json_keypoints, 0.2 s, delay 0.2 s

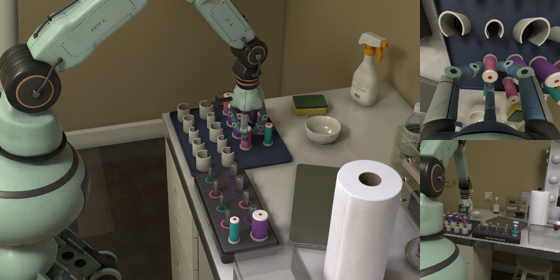R 504 112 56, 0 0 -100, 40 92 0, 25, tips 0 -20 147, 17 10 147, -19 11 147. Base. Camera 88 -1325 1101, 17 79 -58, 98 -22 0
{"arm": {"points": [503.8, 112.4, 176.1, 494.6, 90.9, 56.3, 512.6, 132.7, 56.0], "thumb": [0.0, -20.1, 146.8], "index": [17.4, 10.3, 147.3], "middle": [-18.8, 11.0, 146.6]}, "base": [0.0, 0.0, 0.000]}

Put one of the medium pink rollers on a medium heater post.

{"arm": {"points": [504.0, 112.4, 175.3, 498.3, 99.1, 55.4, 509.3, 124.6, 55.3], "thumb": [0.0, -10.4, 142.3], "index": [4.7, 2.3, 140.7], "middle": [-7.6, 3.8, 141.1]}}
